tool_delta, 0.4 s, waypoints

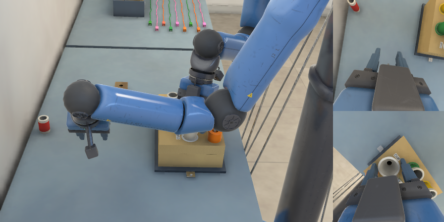R 94 698 980, -14 95 -26, -88 0 48, 66. L -158 677 896, -1 82 57, 100 0 2, 46. Base. Camera 827, 2 56 83, 100 -4 0

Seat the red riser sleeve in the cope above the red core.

R515521470499501505490 L500500500 B500500500
